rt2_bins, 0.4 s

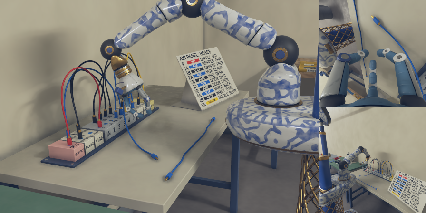R 517 72 149, -46 -2 -89, 72 -59 -36, 23, tips 0 -20 146, 17 10 147, -17 10 146. Base. Camera 110 1279 530, 27 -92 -27, -96 -27 -3

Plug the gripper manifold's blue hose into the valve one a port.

0 126 137 107 174 142 107 212 128 128 128 128 128 128 128 128 128 128 128 128
